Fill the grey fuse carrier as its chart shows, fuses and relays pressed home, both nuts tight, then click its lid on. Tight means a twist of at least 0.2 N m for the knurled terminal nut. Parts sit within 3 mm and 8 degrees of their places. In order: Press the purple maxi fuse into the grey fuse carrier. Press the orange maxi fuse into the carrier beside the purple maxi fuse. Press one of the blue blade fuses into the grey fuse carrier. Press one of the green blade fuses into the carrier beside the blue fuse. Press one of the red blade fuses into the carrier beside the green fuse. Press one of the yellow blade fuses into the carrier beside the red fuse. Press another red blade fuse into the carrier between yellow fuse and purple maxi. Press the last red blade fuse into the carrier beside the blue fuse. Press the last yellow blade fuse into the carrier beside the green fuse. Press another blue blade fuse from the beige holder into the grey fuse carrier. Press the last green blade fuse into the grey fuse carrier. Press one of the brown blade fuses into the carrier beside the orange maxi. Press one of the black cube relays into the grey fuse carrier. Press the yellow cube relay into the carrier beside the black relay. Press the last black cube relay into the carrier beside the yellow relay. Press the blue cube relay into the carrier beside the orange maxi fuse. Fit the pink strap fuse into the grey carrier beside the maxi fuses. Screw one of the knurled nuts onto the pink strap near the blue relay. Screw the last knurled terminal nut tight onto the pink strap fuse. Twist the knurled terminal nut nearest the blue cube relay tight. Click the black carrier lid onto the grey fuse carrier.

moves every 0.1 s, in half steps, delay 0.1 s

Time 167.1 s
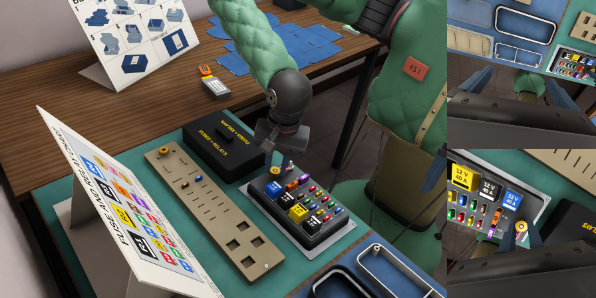C542 R533655403500600500407500536023e488559513 L586603332500600500439500579110e703574292

R499498502500610500500
R499498502500612500500e512478481
R499498502500610500500
R499498502502604501500
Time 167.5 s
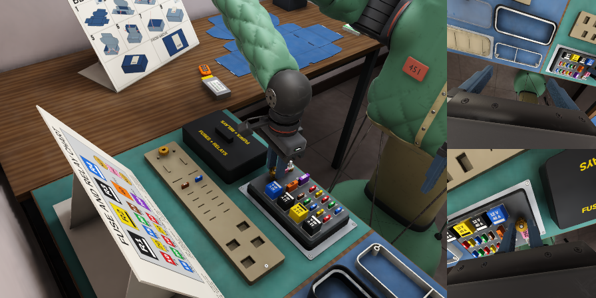C542 R534655403501600500463500593023e491553512 L586603332500600500439500579110e703574292

R499498502502594501500e512476481
R499498502502560501500
hold
hold
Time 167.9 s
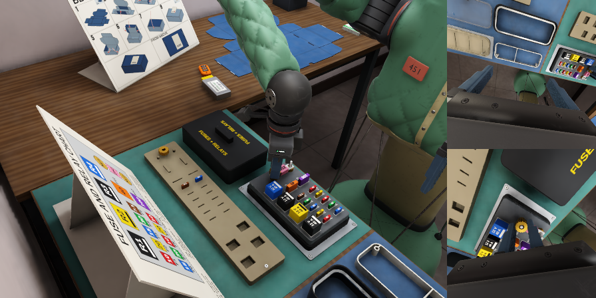C542 R533656403500600501516499599023e493547510 L586603332500600500439500579110e703574292

hold
R502496501499526502500
R502496501499550502500
R502496501500564500500
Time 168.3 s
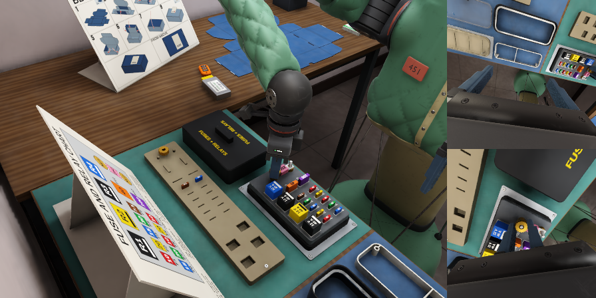C542 R533656403500600500528500596023e494546510 L586603332500600500439500579110e703574292

R499496502498570499500e511482486
R499496502498550499500
hold
R499496502500506500500
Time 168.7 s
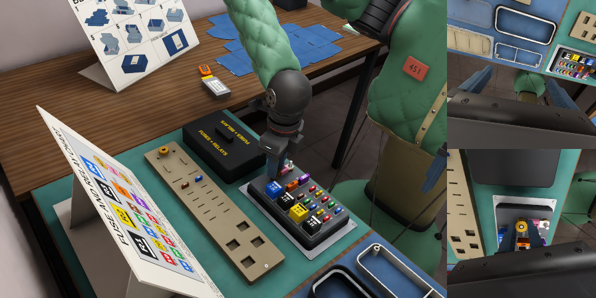C542 R533656403500600500561500579023e496542509 L587603332500600500439500579110e703574292

hold
R500498503500500500500
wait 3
R500498503500500500511
hold
hold
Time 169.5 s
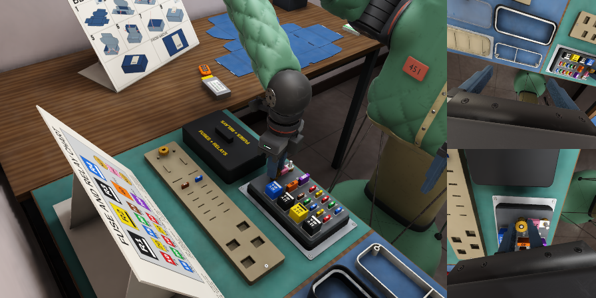C542 R533656403501600500561500579023e496542509 L586603332500600500439500579110e703574292

hold
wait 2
R500496503
R500486503
R499476502
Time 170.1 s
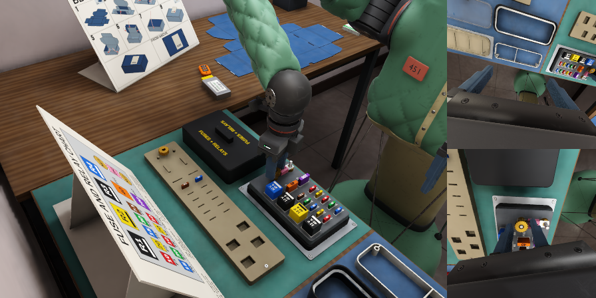C542 R533655403501600500561500579034e496542509 L586603332500600500439500579110e703574292

R488474506499480502500
R474480511499450502500
R462490517500424500500
R455496519500408500500e476546532
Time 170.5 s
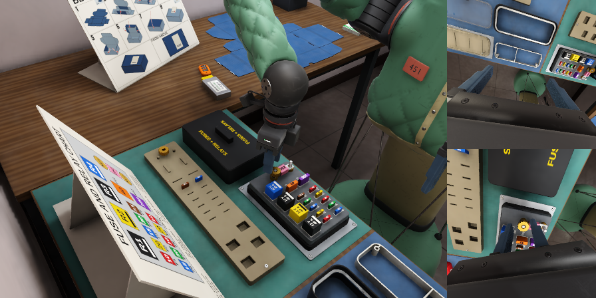C542 R530651404500600500541500591034e495543513 L587603332500600500439500579110e703574292

R451500521500400500500e479544531
R451498521500398500500e480544533
R453496519500400500500e481544531
R451498521500398500500e483544529
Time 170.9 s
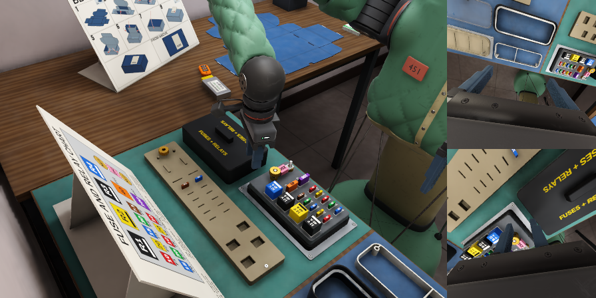C542 R519651408500600500469500595034e491552522 L586603332500600500439500579110e703574292

R453498519500400500500e485542526
R451498521500398500500e487540527
R453498519499400502500e489536524
R453498519499400502500e489536524
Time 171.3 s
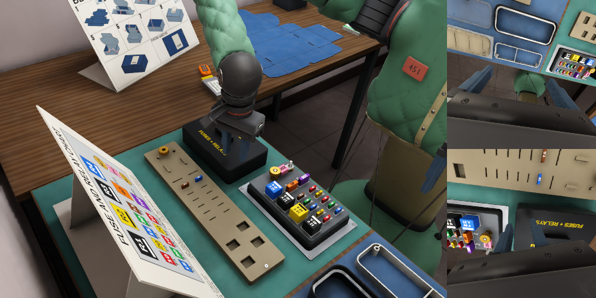C542 R509651412500600500412500548034e488560530 L586603332500600500439500579110e703574292

R453498519500400500500e490536520
R450498520500398500500e491534521
R451498521500398500500e493532520
R453498519500400500500e494528518
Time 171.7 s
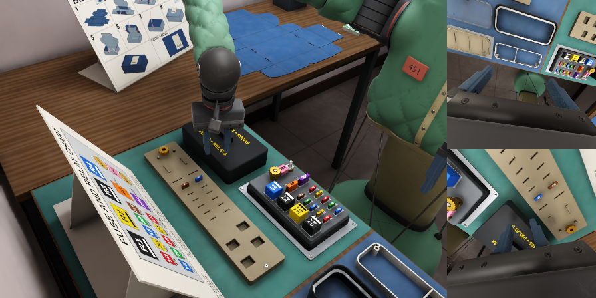C542 R498651415500600500403500476034e487566537 L586603332500600500439500579110e703574292

R453496519500398500500e495528514
R450498520500398500500e495528514
R454498518500402500500e494526511
R453498519500400500500e496522509
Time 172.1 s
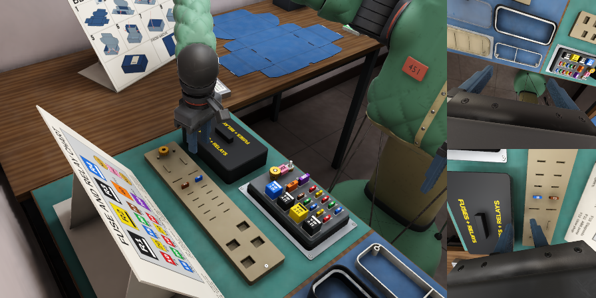C542 R487651419500600500446500416034e486571543 L586603332500600500439500579110e703574292

R453498519500400500500e496524509
R451498518500398500500e495526506
R454498518500400500500e496520505
R454498518500400500500e496520505
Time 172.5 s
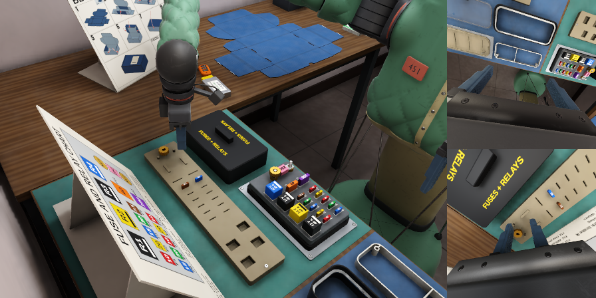C542 R477651423500600500517500401034e486576547 L586603332500600500439500579110e703574292

R457500517500406500500e496520502
R459508517500414500500e496520502
R470522513500434500500
R481538508499456502500
